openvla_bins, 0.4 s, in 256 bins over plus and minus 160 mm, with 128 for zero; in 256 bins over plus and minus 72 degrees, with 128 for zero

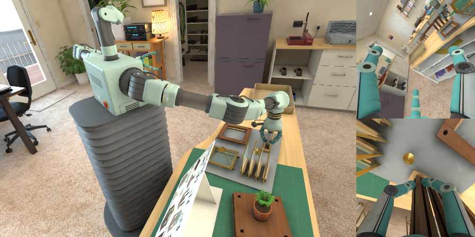R 463 119 1018, 8 85 53, 49 -49 72, 18, tips 0 -9 147, 20 11 147, -17 10 147. L -176 -379 1411, 96 20 -21, -28 79 -55, 142, tips 0 82 147, 71 -41 147, -71 -41 147. Base. Camera 740, -7 -85 -52

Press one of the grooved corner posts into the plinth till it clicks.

127 122 124 128 128 128 0 128 135 123 119 123 124 136 123 123 128 128 128 128 128 128 255 128 128 128 128 128 128 128 128 128 128 128 128
